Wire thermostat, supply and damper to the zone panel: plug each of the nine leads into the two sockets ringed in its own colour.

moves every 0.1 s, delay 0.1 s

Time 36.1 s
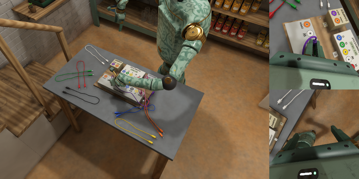C555 R469754580480598494467500594110e504695652 L466785470467572560587498550019e554730421

hold
L500498499
L504487494
L509474487499499500500
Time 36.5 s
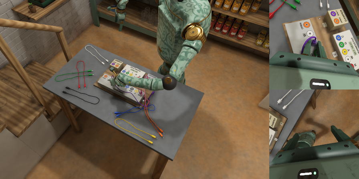C555 R469754580480598494467500594110e504695652 L466785470467572560587498550020e554730420

L517460479495493497500
L527451475491486494500
L540455477487480490500
L550464481485475486500
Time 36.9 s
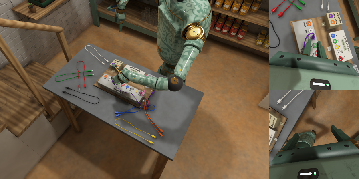C555 R469754580480598494467500594110e504695652 L475767461463580548579499561020e565714408

L557474484485472483500
L561482485486471482497
L563489487488471480500
L564493488490471478500e509475495
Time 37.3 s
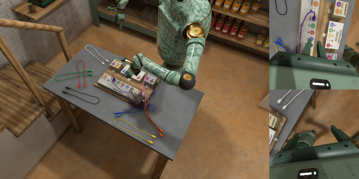C555 R469754580480598493467500594110e504695652 L499757455471594517548499588017e574701402

L563498489492472477500
L561503491494472476500
L556513492497472475500
L549525493499472476500
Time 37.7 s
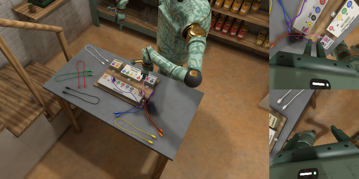C555 R469754580480598494467500594110e504695652 L525757451500600501509499600017e578695401

L536544495500477480500
L523556498501484485500
L513550499501492492500
L505534500500497498500
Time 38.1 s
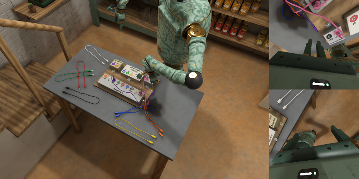C555 R469754580480598494467500594110e504695652 L538776449525597506479500598017e578703401

L502517501
hold
hold
hold
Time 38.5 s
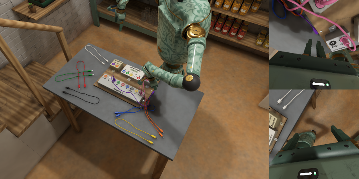C555 R469754580480598494467500594110e504695652 L539782450525597506478500597017e577705402

L502507500500500500483
L503515501
L503521501
L502523500
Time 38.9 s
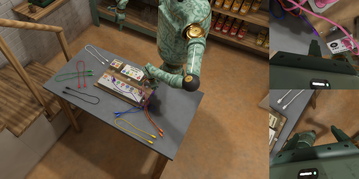C555 R469754580480598494467500594110e504695652 L540787450525597506478500597000e577707402

L502520500
L501516500
L501512500
L501510500
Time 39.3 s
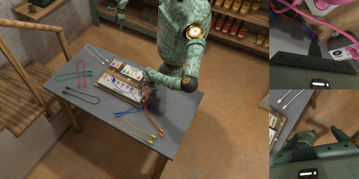C555 R469754580480598494467500594110e504695652 L540795450525597506478500597000e576711403

L505505500
L511503500
L519503499
L525504498
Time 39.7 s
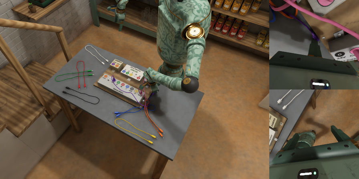C555 R469754580480598493467500594110e504695652 L543796450524597506478500597000e579711402

L528504498
L529505498
L525501499
L525499499
